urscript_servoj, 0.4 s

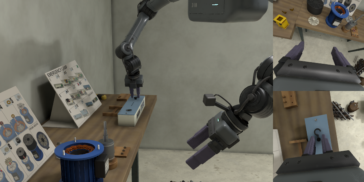R joints -15 76 -36 104 -64 -42 53, 140 -538 907, -24 -35 -91, -82 58 0, 24. L joints -9 65 -9 85 -41 14 -135, 466 464 1012, 54 -48 -69, -58 -81 11, 94. Torso joints 629. Base. Camera 974 1170 1383, -43 -87 -23, -90 45 -2
servoj([-0.2537, 1.3180, -0.6268, 1.8103, -1.1174, -0.7325, 0.9273]) # right
rq_move(190) # right
servoj([-0.1484, 1.1381, -0.1555, 1.4839, -0.7228, 0.2496, -2.3479]) # left
rq_move(0) # left
set_torso([0.629])
set_base([0.000, 0.000, 0.0000])

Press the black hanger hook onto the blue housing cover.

servoj([-0.3899, 1.6709, -0.6596, 2.1666, -0.8656, -0.7318, 1.1196]) # right
rq_move(92) # right
servoj([-0.1493, 1.1384, -0.1552, 1.4836, -0.7225, 0.2501, -2.3482]) # left
set_base([0.000, 0.000, -0.0001])
